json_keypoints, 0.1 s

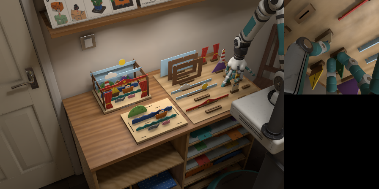R 461 -79 118, 0 1 -100, 100 0 0, 20, tips 0 -18 146, 113 -36 129, 11 15 147, -11 14 147, -112 -36 130. Base. Camera -556 977 1213, 69 -31 -66, -44 -90 -3
{"arm": {"points": [460.6, -80.9, 237.8, 440.7, -79.4, 117.7, 481.1, -79.4, 117.8], "thumb": [0.0, -18.4, 146.2], "index": [113.2, -36.5, 128.8], "middle": [10.7, 14.5, 146.6], "ring": [-11.0, 14.5, 146.6], "little": [-112.1, -36.3, 129.6]}, "base": [0.0, 0.0, 0.000]}

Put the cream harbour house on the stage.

{"arm": {"points": [457.3, -101.4, 232.2, 437.4, -101.1, 112.2, 477.9, -101.1, 112.3], "thumb": [0.0, -18.6, 146.1], "index": [113.3, -36.7, 128.7], "middle": [11.2, 14.3, 146.6], "ring": [-11.2, 14.9, 146.7], "little": [-112.0, -36.5, 129.5]}, "base": [0.0, -0.1, 0.000]}
